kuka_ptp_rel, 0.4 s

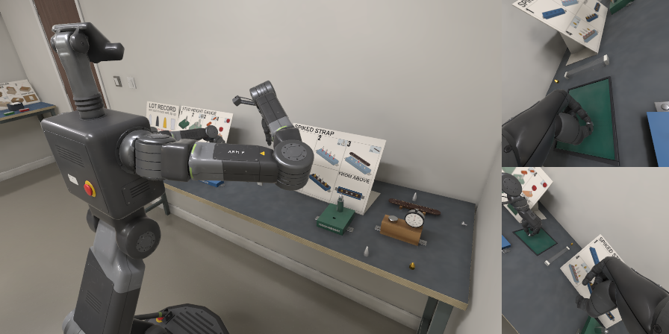R joints 75 59 -57 112 69 -81 33, 481 -251 301, 0 0 -100, 97 26 0, 12, tips 15 28 124, 15 66 125, 7 43 74, -10 41 66, -22 39 60. L joints 61 10 -53 35 77 -56 -51, 633 88 26, 0 0 -100, -52 85 0, 0, tips 15 -37 124, 17 -53 125, 6 -44 70, -10 -40 63, -22 -39 57. Torso joints 391. Base. Camera -350 -795 699, 70 55 -45, 59 -81 -7

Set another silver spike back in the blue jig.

R: PTP_REL {A1 -0.01, A2 0.00, A3 -0.01, A4 0.07, A5 -0.04, A6 -0.01, A7 0.06}
R: GRIP(11.9)
L: PTP_REL {A1 -3.18, A2 13.77, A3 -2.79, A4 25.99, A5 -0.86, A6 -4.07, A7 14.11}
L: GRIP(0.4)
